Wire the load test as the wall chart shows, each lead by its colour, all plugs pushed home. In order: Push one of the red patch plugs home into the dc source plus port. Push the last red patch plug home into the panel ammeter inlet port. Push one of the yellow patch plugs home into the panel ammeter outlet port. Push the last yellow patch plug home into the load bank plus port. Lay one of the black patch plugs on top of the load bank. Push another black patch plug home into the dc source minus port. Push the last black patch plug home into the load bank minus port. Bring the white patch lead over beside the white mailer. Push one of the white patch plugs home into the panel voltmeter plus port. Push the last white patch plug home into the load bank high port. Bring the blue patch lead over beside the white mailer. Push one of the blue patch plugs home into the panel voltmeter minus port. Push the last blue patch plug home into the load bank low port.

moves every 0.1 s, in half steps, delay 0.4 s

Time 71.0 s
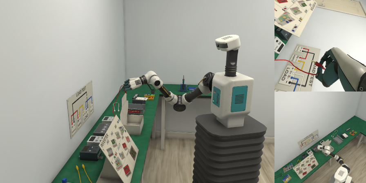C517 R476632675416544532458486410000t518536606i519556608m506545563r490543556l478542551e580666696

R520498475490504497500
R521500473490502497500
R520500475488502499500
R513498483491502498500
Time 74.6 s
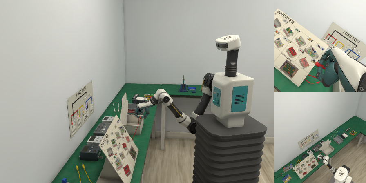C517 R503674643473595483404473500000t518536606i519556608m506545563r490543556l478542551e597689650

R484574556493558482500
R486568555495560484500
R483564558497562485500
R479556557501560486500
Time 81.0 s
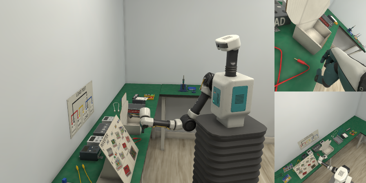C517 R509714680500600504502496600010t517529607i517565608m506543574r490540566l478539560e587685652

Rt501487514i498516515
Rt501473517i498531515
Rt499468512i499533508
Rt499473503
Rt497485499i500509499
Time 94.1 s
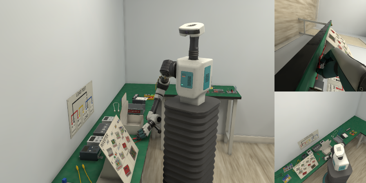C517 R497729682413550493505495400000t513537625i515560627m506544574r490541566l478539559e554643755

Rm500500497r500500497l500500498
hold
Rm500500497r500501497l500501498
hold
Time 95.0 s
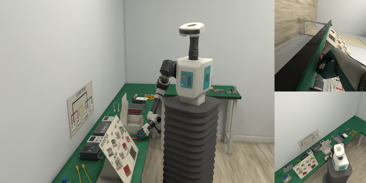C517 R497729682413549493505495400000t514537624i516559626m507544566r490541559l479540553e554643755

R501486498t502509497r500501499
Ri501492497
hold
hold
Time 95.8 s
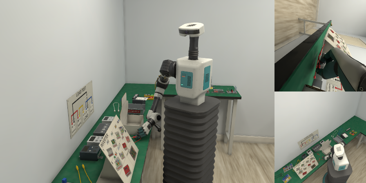C517 R497727683414550493505496400000t514537624i516558626m507545563r490543556l478542551e554641757

R475418476486530522500t502510497i502489496
R449412468481538515500t502512496i502487495
R424410467478540503500t502514496i502486495
R408412469476538495500t503516495i502484495m500500499
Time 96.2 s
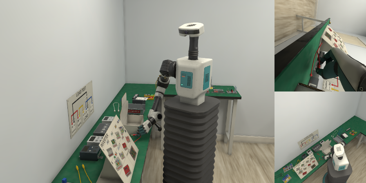C517 R497720683411545496501494400000t514537624i516559626m507545563r490543556l478542551e555639758

R400416473477538490500t503517494i503483494
R393420478477538487500t503518494i503482493
R391422481475538486500t503518493
R391426484478538483500
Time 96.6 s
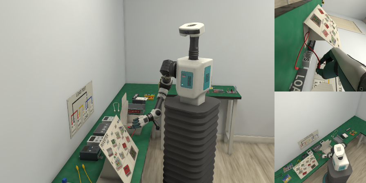C517 R485703678409540514476479405000t514537624i516558626m507545563r490543556l478542551e560643755

R387428483481540478500
R388432475485538471500
R391436464487534465500
R405448447488524460500
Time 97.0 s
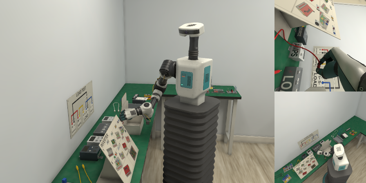C517 R464688675420552529450468420000t514537624i516558626m507545563r490543556l478542551e548648751

R418462432487514457500
R431480416485504453500
R439500402482496448500
R447520396480488447500
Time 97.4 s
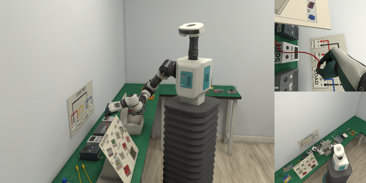C517 R442676670443572540425475438000t514537624i516558626m507545563r490543556l478542551e524651741

R452532398477482447500
R457538409472478451500
R463542424470478454500
R469548436466480456500
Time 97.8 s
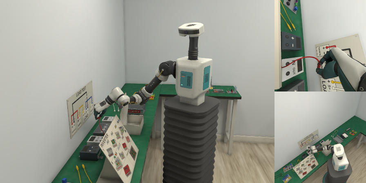C517 R430676653472591532419496441000t514537624i516558626m507545563r490543556l478542551e509659715

R476552446462480458500
R485554453459482461500
R493554460457486464500
R502552464460490470500
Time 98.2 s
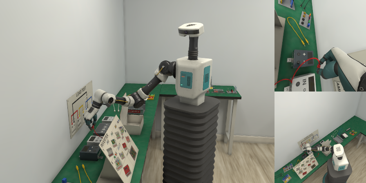C517 R423683636499599515429510430000t514537624i516558626m507545563r490543556l478542551e499657694

R508542473467496477500
R511530483477498487500
R508512493488500496500
Rt504515495i502485494
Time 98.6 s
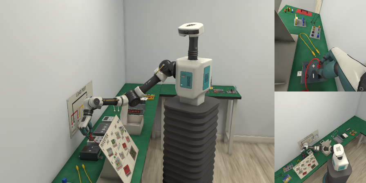C517 R421696622531594487444507417000t514537624i516558626m507545563r490543556l478542551e492649684

Rt503510497i501490496r500501499l500500499
Rt503508497i501491497
hold
Rm500500501r500500501l501500501
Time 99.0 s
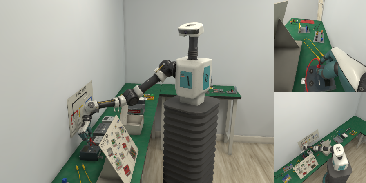C517 R422701619539589475446500416000t514537624i516558626m507545563r490543556l478542551e489646679

Rt502509498
R508494503
hold
hold
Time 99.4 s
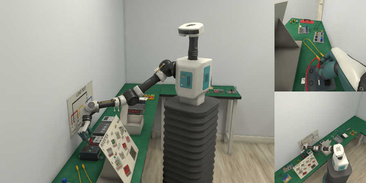C517 R422701619539589475446500416000t515537624i516558626m507545563r490543556l478542550e489646680

hold
R504496501
R512500497
R522504491
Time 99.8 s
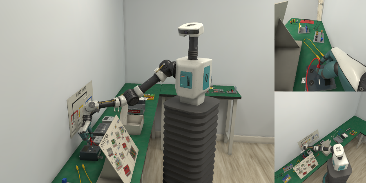C517 R422701619539589475446500416000t515537625i516558626m507545563r490543557l478542551e489646681

R527506488
R526508490
R522512491
R516514495
R508506496499500502500t501509497
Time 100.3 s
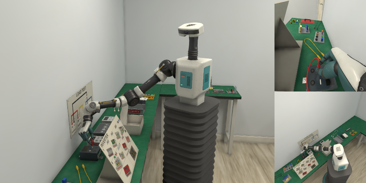C517 R424702618539589475446500416000t515537625i516558626m507545563r490543557l478542551e491648682

R506500499
hold
hold
hold
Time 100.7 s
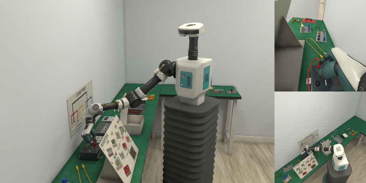C517 R428705617539589475446500416000t515537625i516558626m507545563r490543557l478542551e493651682

R503496500
hold
R501498498
R503500500
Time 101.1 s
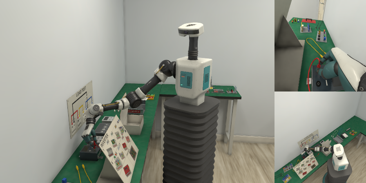C517 R428705616538589475446499416000t514537624i516558626m507545563r490543557l478542551e494652683

R503500500
R504500501
R503500500
R503502500t500509497i502490497m500500499r500500499
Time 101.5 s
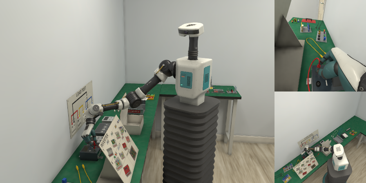C517 R428706616538589475446500416000t514537624i516558626m507545563r490543557l478542551e494651682

R503502500
hold
R504500501
R504502501
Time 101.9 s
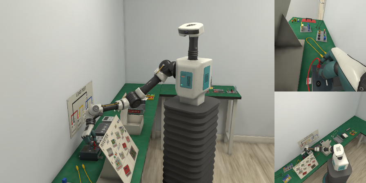C517 R428707616538589475446500416000t514537624i516558626m507545563r490543557l478542551e493651682

R504504501t501510497i501489496
R503494500t501513496i502486495
Rl500500499
hold
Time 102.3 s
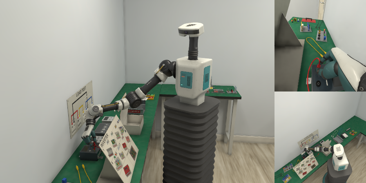C517 R428707616538589475446499416000t514537624i516558626m507545563r490543556l478542551e493651681

hold
hold
hold
R503498500t502509498i501490497
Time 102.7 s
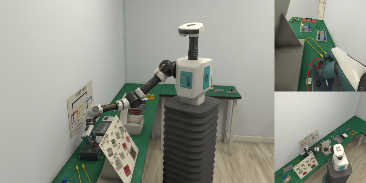C517 R428707616538589475446500416000t514537624i517558626m507545563r490543556l478542551e493651681

R503500500
R504502501
R504504501t501511496i501488496
R504506501503500500500t501513495i502486495
R504506501t501515495i503484494
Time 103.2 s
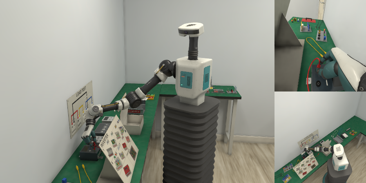C517 R428707616538589475446499416000t514537625i516558626m507545563r490543556l478542551e493651681

R504506501t501516494i503482493
R504506501500500500500t501518493i503481492
Ri503480492
hold
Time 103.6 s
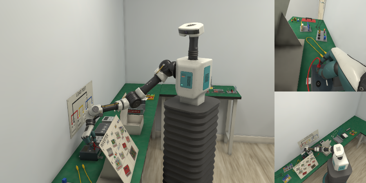C517 R428708616538589475446500416000t515537624i516558626m507545562r490543556l478542551e493651680

Rt502518493
hold
hold
R506502499
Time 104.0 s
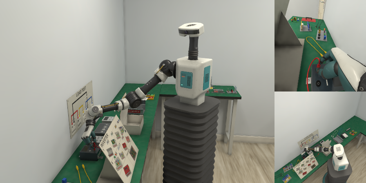C517 R428709616538589475446500416000t514538624i519558626m507545562r490543556l478542551e493651680

R506504499501500498500
R504506501t504517494
R504506501
hold
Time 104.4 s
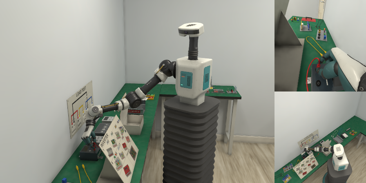C517 R428709616538589475446500416000t514538624i520558626m507545562r490543556l478542551e493651680

hold
R506504499503500500500t505518493
hold
hold
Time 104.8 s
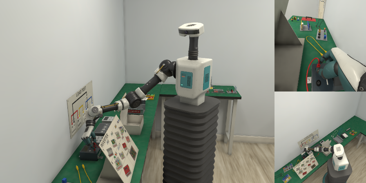C517 R428709616539589476446501416000t514538624i520558626m507545562r490543556l478542551e493650679

R504504501500500500500
hold
hold
R506506499
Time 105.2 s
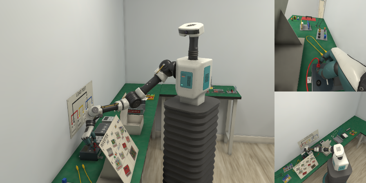C517 R428709616539589476446501416000t515538624i520558626m507545562r490543556l478542551e493651679

R504508501500500500500
Rt506518494
R504510501500500500500
hold
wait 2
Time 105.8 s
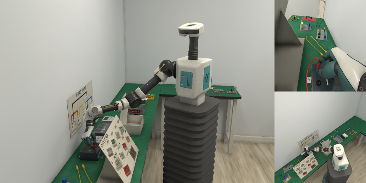C517 R428709616539589476446501416000t515538624i520558626m507545562r490543556l478542551e493650679

R506502499
R504496501t502514495i499483493
R503496500t501505498i499495498
R503496500t501499500i501501500
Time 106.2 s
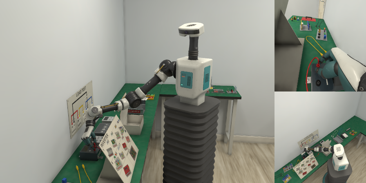C517 R428710616538589476446500416000t517537624i520558626m507545562r490543556l478542551e493650679

Rt501497500i501503500
Rt501496500i501505500
Rt499494500i499506500m500499505r500498503l500498504
Rt498496500i497504500m500498507r500497504l500499503
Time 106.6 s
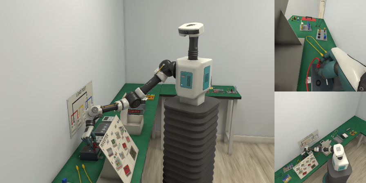C517 R427709616539589476446501416000t516536625i518558626m507545562r490543556l478542551e493650679

Ri497501500m500499508r500498506l501498505
Ri497499500m500500506
Rm499500504l500500502
Rr500500502l500500502
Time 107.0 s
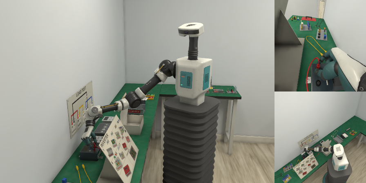C517 R428710616539589476446501416007t517532625i519563626m507545564r490543557l478541551e493650679

Rm500500502r500500502
Rr500500502l500500502
Rr500500502l500500502
R506486499500498500500r500500502
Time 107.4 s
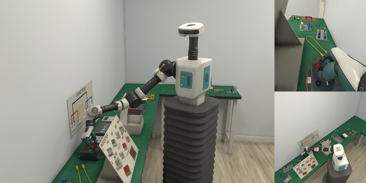C517 R428710616539589476446501416009t515530625i516564626m506543573r490540562l478540556e493650679

R508472499498492499500
R514464498498486499500
R518466496498482499500
R522476494497480498500
R524486495498480496500
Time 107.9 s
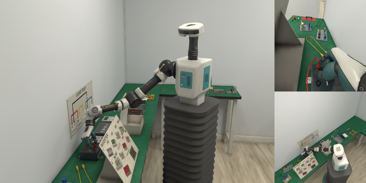C517 R428708616539589476447501415009t515530625i515564626m507543574r490540566l478539559e493650679

R527496498498480496500
R530500498498480496500i500500499
R528510499497482498500
R522520501498488499500
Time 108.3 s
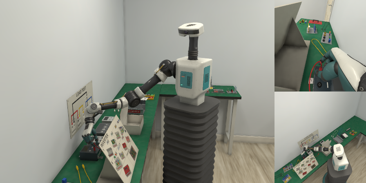C517 R431703615543588480458500409009t515530625i515564626m507543574r490540566l478540559e492649679

R513518503
R509512502
hold
Rm499500501
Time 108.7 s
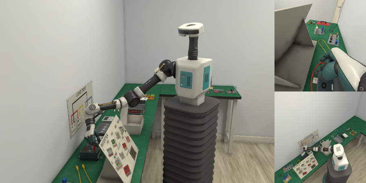C517 R436705615547587484470499405009t515530625i516563625m507544574r490540566l478540559e491647676

hold
hold
R503504502
R503510502
R503512502
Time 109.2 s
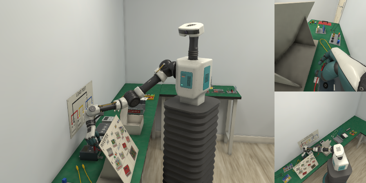C517 R437707615548587485471499404009t515530625i516563625m506544574r490540566l478540559e491647674

R503512502
R505514504
R505516504m500500502
R506518505
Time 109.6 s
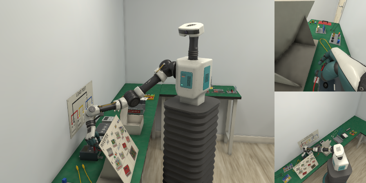C517 R437708615548587485471499404009t515530625i516563625m506544574r490540566l478540559e490646674

R506520505m501500502
R506522505
R506524505
R508526506m500500503r500500502
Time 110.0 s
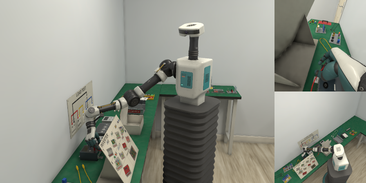C517 R436709615547587485471499404009t515530625i516563625m506544574r490540565l478539559e490645672

R510524507e485466471
R510524510r500500503e489472479
R511524511m499500504e495488491
Rm499500505e500502500
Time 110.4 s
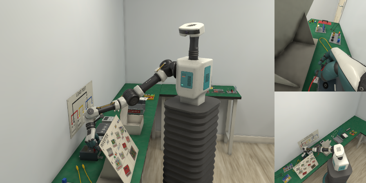C517 R436711614546587485471498404009t515530625i516563625m507543573r490540565l478539559e489643669

Rr500500504
Rm499501505
Rm499501505
Rm499501506r500500505
